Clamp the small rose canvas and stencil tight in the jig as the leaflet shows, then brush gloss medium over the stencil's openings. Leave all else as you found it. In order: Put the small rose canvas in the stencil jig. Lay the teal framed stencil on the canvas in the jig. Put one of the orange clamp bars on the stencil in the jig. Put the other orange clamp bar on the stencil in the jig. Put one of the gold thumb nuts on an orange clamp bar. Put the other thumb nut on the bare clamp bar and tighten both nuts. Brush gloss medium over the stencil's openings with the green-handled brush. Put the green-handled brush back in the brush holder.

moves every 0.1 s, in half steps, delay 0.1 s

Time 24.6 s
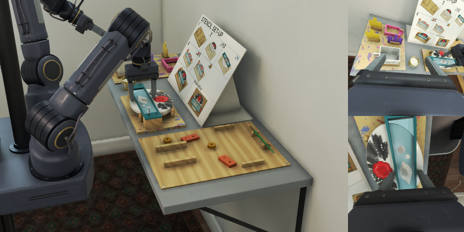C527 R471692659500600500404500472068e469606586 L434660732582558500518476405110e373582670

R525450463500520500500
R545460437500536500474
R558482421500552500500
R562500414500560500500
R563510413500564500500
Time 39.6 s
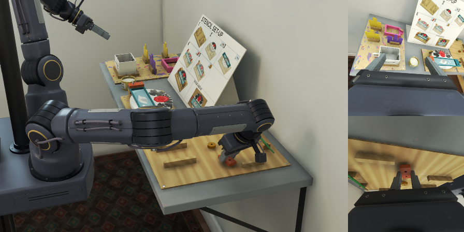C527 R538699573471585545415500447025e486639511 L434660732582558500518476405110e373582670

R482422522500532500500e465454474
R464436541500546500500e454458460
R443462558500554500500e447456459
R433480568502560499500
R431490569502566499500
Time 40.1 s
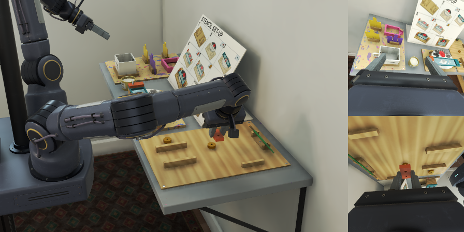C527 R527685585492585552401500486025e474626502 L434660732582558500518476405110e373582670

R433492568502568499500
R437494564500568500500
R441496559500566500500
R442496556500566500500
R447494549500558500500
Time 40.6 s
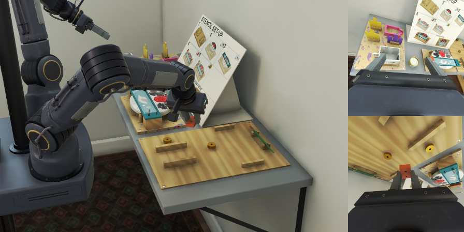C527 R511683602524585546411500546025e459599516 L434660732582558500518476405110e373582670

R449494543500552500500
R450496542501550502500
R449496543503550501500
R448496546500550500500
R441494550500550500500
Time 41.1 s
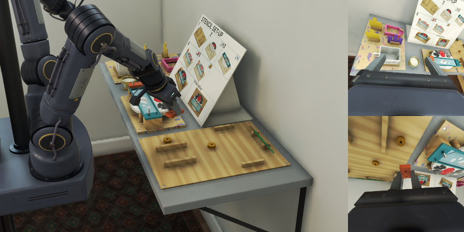C527 R498682614542585531441500580025e452588535 L434660732582558500518476405110e373582670

R435494556502550499500e506488579
R438498554502544499500e507492581
R446504547500532500500
R461514529500518500500
R477520516501508502500
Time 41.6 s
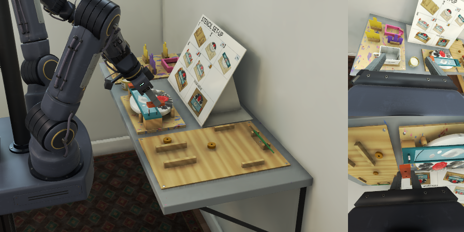C527 R483682626551585515470501596025e454587554 L434660732582558500518476405110e373581670

R490520506
hold
hold
hold
hold
R498506497501500497500
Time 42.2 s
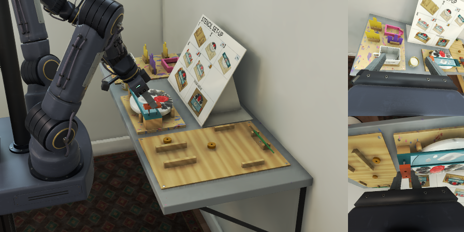C527 R482684627550585515471500596025e455587556 L434660732582558500518476405110e373581670

R497510495
R497512495
R498512497
R499510498
hold
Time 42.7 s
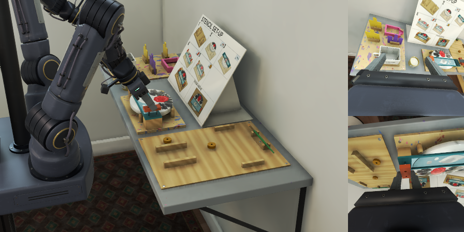C527 R482686627551585515471500596025e456588558 L434660732582558500518476405110e373581670

hold
hold
R499512498
R499522498
R498526497
R498522497500502500512
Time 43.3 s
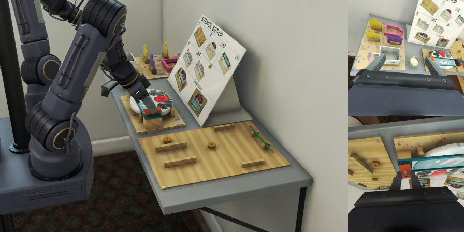C527 R482690627551585515471500596025e457589560 L434660732582558500518476405110e373581670

R498514497
R499506498500500500500
R499502498
R501498497
R500478493501498502500
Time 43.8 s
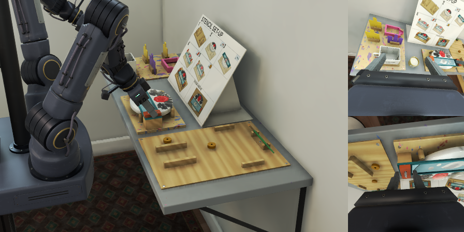C527 R482691627551585515472500596037e458589561 L434660732582558500518476405110e373581670

R505460485499492503505
R513466470494476513500
R521482456490458522500
R524496449486448529500
R521508449484444528500
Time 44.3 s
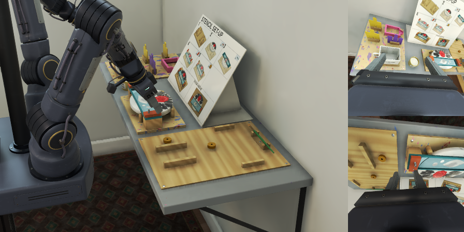C527 R486684618533592520447501585042e455588543 L434660732582558500517476405110e373581670

R521516451480442525500
R521522449474440524500
R520530447472438523500
R519542448470440520500
R515548462476454511500
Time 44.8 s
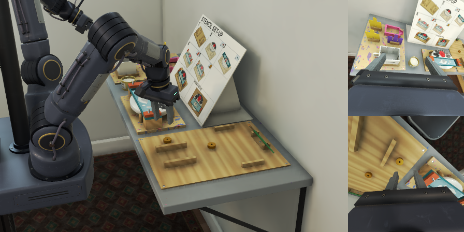C527 R492691605504600507411500546042e467597536 L434660732582558500518476405110e373581670

R509548476485470506500
R502534487492486502500
R500516496
hold
R498500501500500500500
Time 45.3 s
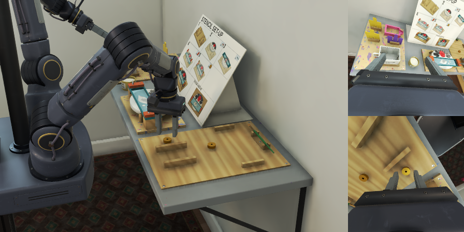C527 R493698602500600500406500533042e472601538 L434660732582558500518476405110e373581670

R499500498
hold
R499502498
hold
R497506499
R497518499
R500530500
R500534500
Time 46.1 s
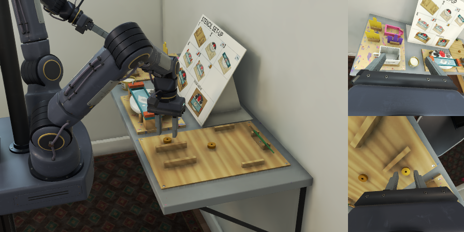C527 R493700602500600500406500533042e474602539 L434660732582558500518476405110e373581670

R499528498
R499516498
R499506498
hold
R497502499500500500460
R499502498500500500460
R499500498500500500460
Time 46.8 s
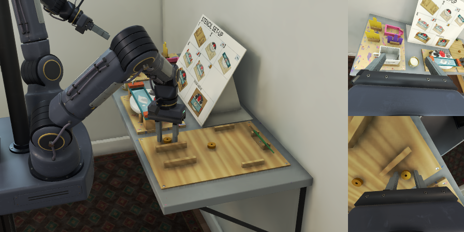C527 R493705603500600500405500533042e476604540 L434660732582558500518476405110e373581670

hold
hold
R499502498500500500471
hold
hold
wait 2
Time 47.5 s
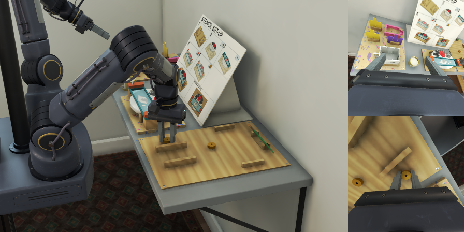C527 R493705602500600500405500533025e476604540 L434660732582558500518476405110e373581670

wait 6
R498478497
R499452498500498500500
R507424500502492499500
R517414506500486500500
R530424524500482500500
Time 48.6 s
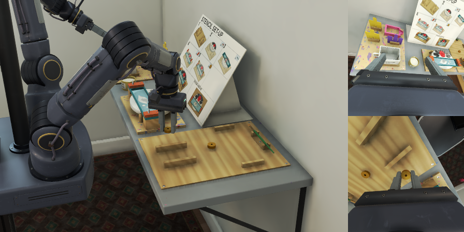C527 R495690603500600500404500527025e470599536 L434660732582558500518476405110e373581670

R534446547500478500500
R511468572500476500500
R481484587500474500500
R460494595499472498500
R454498593499470498500
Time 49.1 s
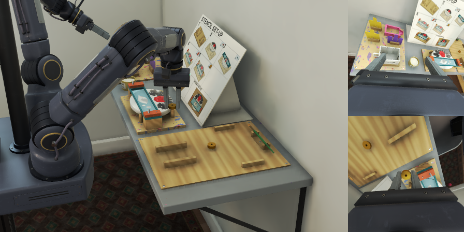C527 R495681622500600500400500505025e476603549 L434660732582558500518476405110e373581670

R450500591502468499500
R448500590503468501500
R448500590502470499500
R448500590500470500500
R447502588500470500500
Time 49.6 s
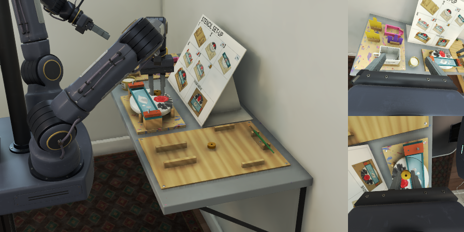C527 R482681647500600500403500476025e478608570 L434660732582558500518476405110e373581670

R445502589500470500500
R447502588502472499500
R447500588502474499500
R447500588502476499500
R450502586502480499500
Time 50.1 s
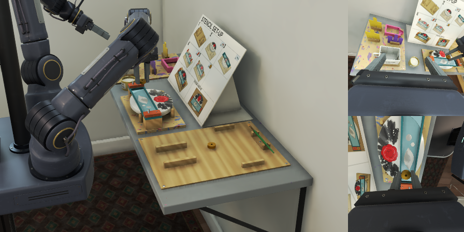C527 R468681671500600500412500452025e473615594 L434660732582558500518476405110e373581670

R457508570501486502500
R467514551501490502500
R479520532
R490522515
R498514504502500499500
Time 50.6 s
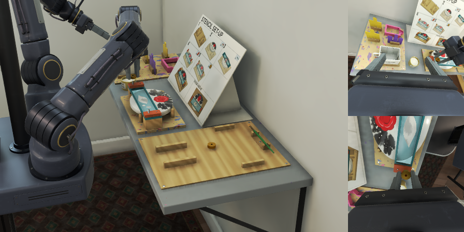C527 R461685684500600500416500446025e467622606 L434660732582558500518476405110e373581670

hold
hold
R498500497
hold
R498500497
R498500497
R498500497
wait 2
R498504497
R498508497
